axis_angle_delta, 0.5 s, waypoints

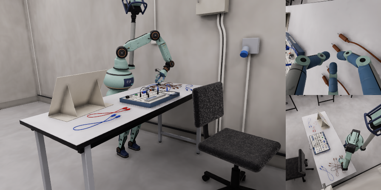R 272 197 810, -17 -73 -66, 15 64 -75, 18, tips 0 -17 147, 15 9 146, -15 8 146. Base. Camera 1510 -1540 1174, -62 75 -23, 78 63 -3

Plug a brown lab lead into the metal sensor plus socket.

position: -0.7 -2.4 -4.2; rotation: 0.72 0.36 0.60 0.7; thumb: 0.0 0.0 0.0; index: 0.0 0.0 0.0; middle: 0.0 0.0 0.0
base: 0.0 0.0 0.0
